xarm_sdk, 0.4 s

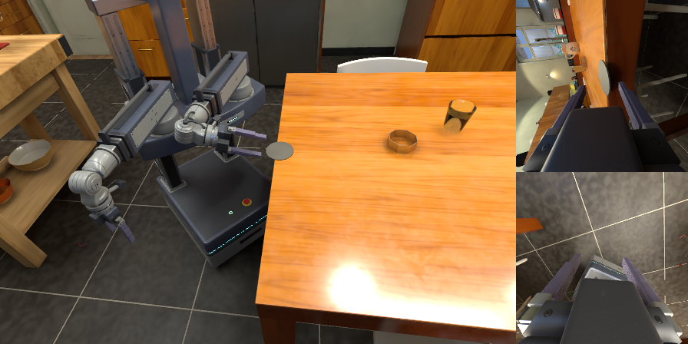R 314 -484 633, 0 0 -100, -93 -38 0, 80. L 441 -2 804, 62 73 -28, -18 -22 -96, 64. Camera 1047 -416 1416, -60 39 -70, 61 79 -7
right.set_servo_cartesian([313.8, -484.0, 633.5, -179.8, 0.1, -67.8])
right.set_gripper_position(850)
left.set_servo_cartesian([440.8, -2.0, 804.1, -106.5, -0.1, -40.0])
left.set_gripper_position(675)

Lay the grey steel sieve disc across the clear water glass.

right.set_servo_cartesian([313.8, -484.1, 633.2, -179.8, 0.1, -67.8])
left.set_servo_cartesian([450.6, 9.6, 804.6, -106.4, -0.1, -40.0])
